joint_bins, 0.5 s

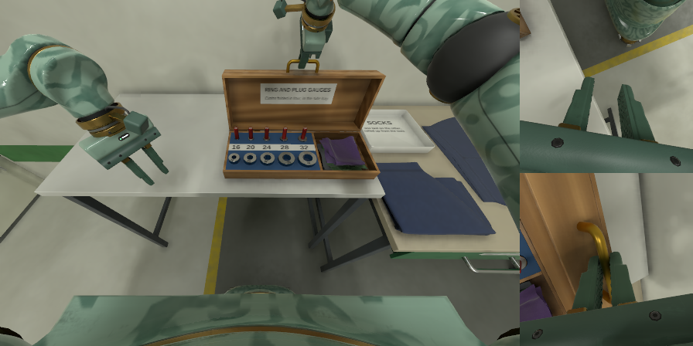R joints 108 10 -88 44 -128 91 -82, 725 -127 251, 46 0 -89, 89 0 46, 10. L joints 105 64 -92 123 -104 104 -100, 375 237 159, -15 -21 -97, -82 58 1, 28. Torso joints 314. Base. Head 0 54. Camera 149 0 479, 58 0 -81, 0 -100 0

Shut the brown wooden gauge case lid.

130 136 127 147 126 131 138 17 128 128 128 128 128 128 128 65 128 128 128 128 128 128
